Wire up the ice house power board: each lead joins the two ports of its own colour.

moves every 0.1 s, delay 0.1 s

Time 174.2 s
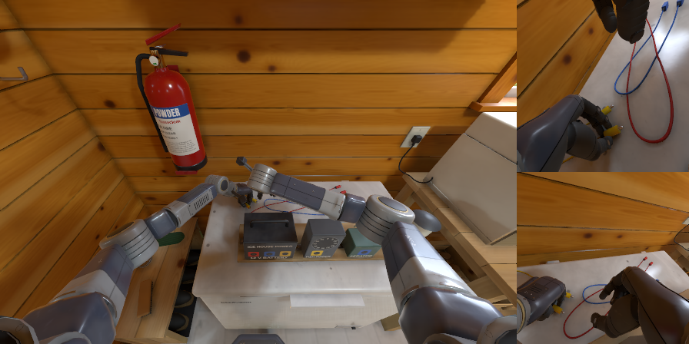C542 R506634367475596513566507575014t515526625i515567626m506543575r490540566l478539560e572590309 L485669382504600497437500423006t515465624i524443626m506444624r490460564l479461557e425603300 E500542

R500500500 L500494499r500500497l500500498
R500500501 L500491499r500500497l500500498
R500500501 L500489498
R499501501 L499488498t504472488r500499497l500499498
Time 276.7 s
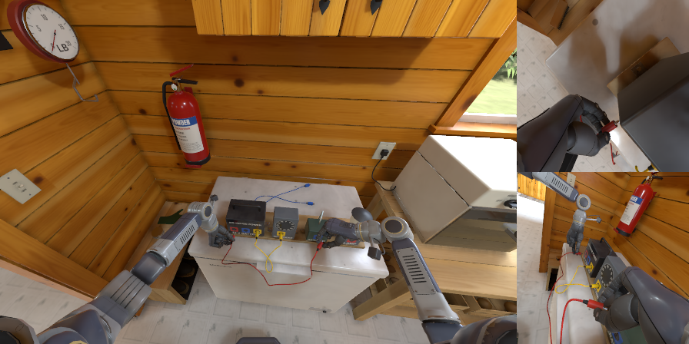C542 R559659330466594493426478564002t515535624i516559626m507545563r490543556l478542551e594625242 L470690348578562490562422493007t514457623i524434625m506437625r490457556l478458551e422623277 E500542

hold
hold
hold
hold
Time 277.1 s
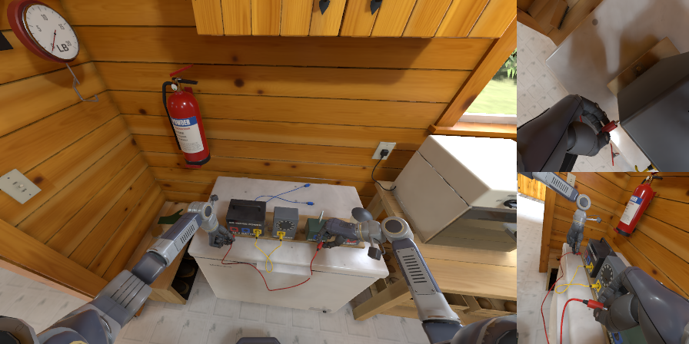C542 R559659330466594493426478564002t515535624i516559626m507545563r490543556l478542551e594625242 L471689348578562490562422493007t514457623i524434625m506437625r490457556l478458551e422623277 E500542

hold
hold
hold
hold
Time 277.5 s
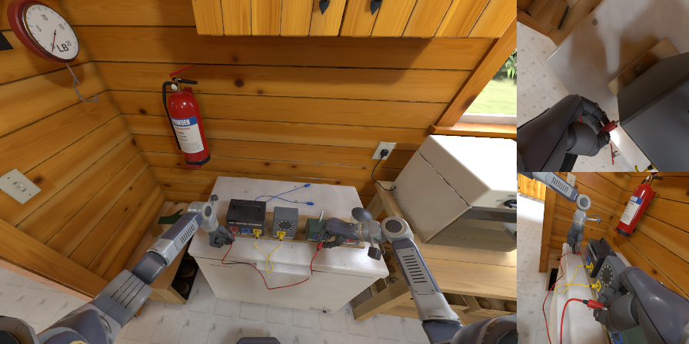C542 R559659330466594493426478564002t515535624i516559626m507545563r490543556l478542551e594625242 L471689348578562490562422493007t514457623i524434625m506437625r490457556l478458551e422623277 E500542

hold
R500499499
hold
hold
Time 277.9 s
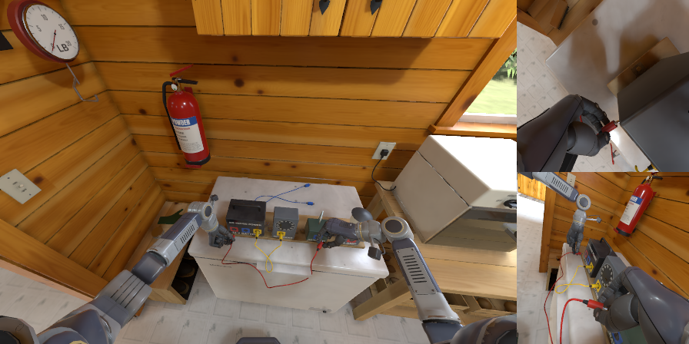C542 R559659330466594493426478564002t515535624i516559626m507545563r490543556l478542551e594625242 L471689348578562490562422493007t514457623i524434625m506437625r490457556l478458551e422623277 E500542

L499498503499498500500
L498497508498496501500
L499498508498497501500
L500499507
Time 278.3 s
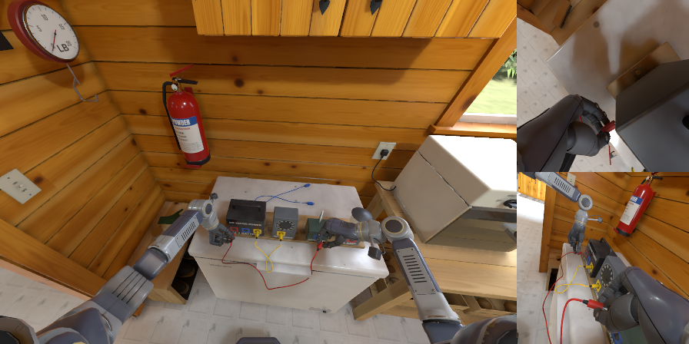C542 R559659330466594493426478564002t515535624i516559626m507545563r490543556l478542551e594624243 L470689351578563491563422497007t514457623i524434625m506437625r490457556l478458551e422622279 E500542

L501499505
L500499504
L500499504
L500499504
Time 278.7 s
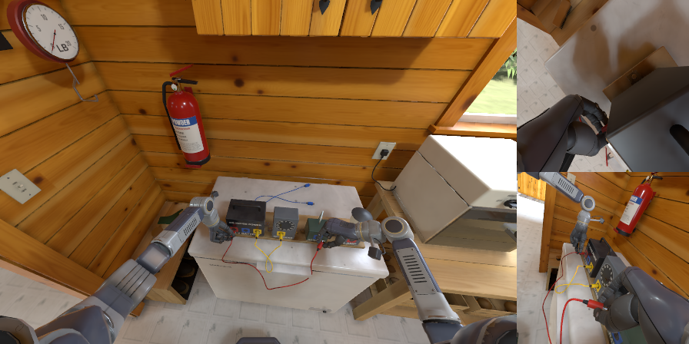C542 R559659330466594493426478564002t515535624i516559626m507545563r490543556l478542551e594624242 L470689353578563491563422497007t514457623i524434625m506437625r490457556l478458551e423620282 E500542

L500499504501499500500
L500498505
Lt504481492i499511497m500510496
Lt505479490i499513496m500511495
